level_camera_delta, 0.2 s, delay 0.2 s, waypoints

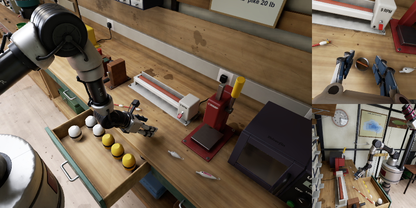R -40 691 588, 54 73 43, 62 0 -78, 65. Camera 1616, 0 68 73, 100 0 0

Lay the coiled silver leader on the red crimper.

R507513506500500500500
